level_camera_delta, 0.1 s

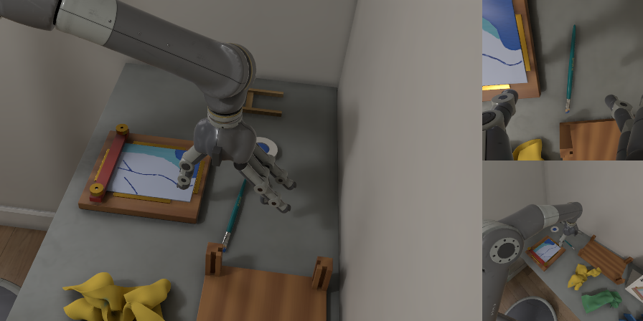R 17 812 765, 4 100 0, 97 -4 -23, 142, tips 0 -85 177, 30 123 158, 0 81 179, -30 122 159. Base. Camera 905, 4 69 72, 100 -6 0

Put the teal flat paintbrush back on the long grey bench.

R485469498500500501510t500492499i500502499m500510499r500503497 B500500500
